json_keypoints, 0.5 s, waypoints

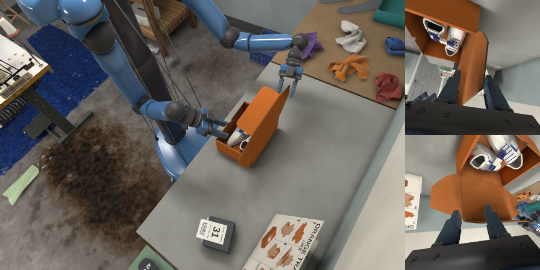R 526 -143 1119, 58 44 -69, -62 79 -2, 46. L 628 178 1058, 17 -75 -64, 98 22 1, 46. Base. Camera 901 -555 2030, -41 33 -85, 79 59 -15
{"right": {"points": [456.3, -194.8, 1201.9, 546.4, -168.5, 1120.1, 505.6, -116.6, 1118.5]}, "left": {"points": [607.0, 268.1, 1134.5, 659.7, 184.9, 1058.4, 595.7, 170.7, 1058.0]}, "base": [0.0, 0.0, 0.000]}

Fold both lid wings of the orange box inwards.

{"right": {"points": [519.2, -268.5, 1197.0, 592.3, -215.6, 1111.2, 535.9, -181.2, 1109.9]}, "left": {"points": [612.8, 282.6, 1135.0, 663.1, 209.3, 1048.0, 599.1, 195.1, 1047.6]}, "base": [0.0, -0.2, 0.000]}
